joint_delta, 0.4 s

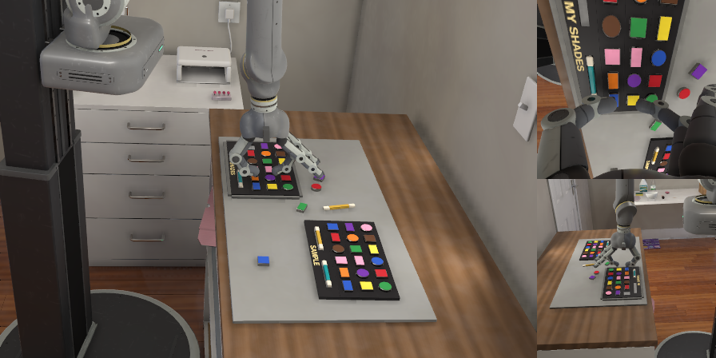R joints -5 42 -1 135 -29 -3 25, 436 31 47, 10 2 -100, 98 17 10, 29, tips 0 -27 158, 30 123 159, 0 25 160, -30 124 157. Torso joints 927. Base. Camera 517 -1406 899, -4 86 -52, 99 10 8

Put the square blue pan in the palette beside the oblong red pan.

R698505543475409532413499t500500500i500502498m500500500r500500500 B500500500
